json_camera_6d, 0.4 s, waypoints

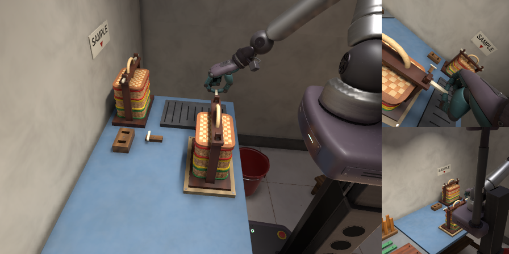R 92 -127 944, -13 75 65, -99 -13 -5, 0, tips 18 36 106, 19 56 108, 6 44 65, -10 41 58, -20 38 54. Base. Camera 717, 6 -77 -63
{"arm": {"position": [0.092, -0.127, 0.944], "rotation": [-0.044, 0.652, -0.757, -0.991, -0.127, -0.051], "gripper": 0.000, "thumb": [0.018, 0.036, 0.106], "index": [0.019, 0.056, 0.108], "middle": [0.006, 0.044, 0.065], "ring": [-0.010, 0.041, 0.058], "little": [-0.020, 0.038, 0.054]}, "base": [0.000, 0.000, 0.000]}

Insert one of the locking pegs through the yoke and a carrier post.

{"arm": {"position": [0.092, -0.121, 0.938], "rotation": [-0.044, 0.652, -0.757, -0.991, -0.127, -0.051], "gripper": 0.000, "thumb": [0.020, 0.050, 0.097], "index": [0.022, 0.042, 0.098], "middle": [0.006, 0.044, 0.065], "ring": [-0.010, 0.041, 0.057], "little": [-0.021, 0.039, 0.054]}, "base": [0.000, 0.000, 0.000]}
